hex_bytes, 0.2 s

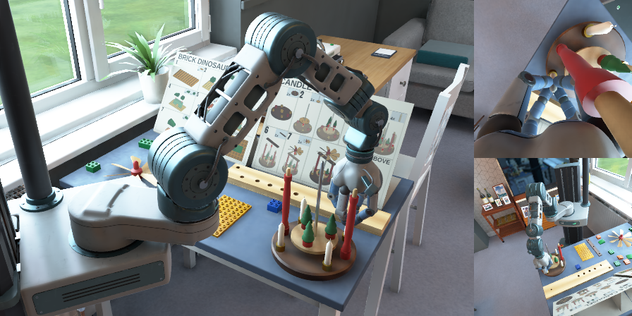R 270 666 887, -1 100 -3, -76 1 65, 7, tips 0 -12 156, 13 0 157, 0 13 157, -13 0 156. Base. Camera 757, 0 50 87, 100 0 0

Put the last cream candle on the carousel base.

80180682A800800800FFF800800800800800800800800800800800800800800800
